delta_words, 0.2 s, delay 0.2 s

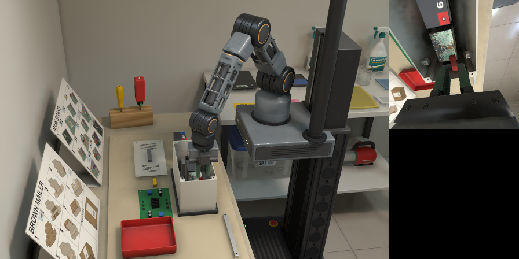R 42 946 1283, 0 100 -1, 99 0 14, 21. Base. Camera 1920, 1 52 85, 100 -2 0

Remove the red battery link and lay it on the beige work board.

R left 1 down 39 tipaway 0 B500500500
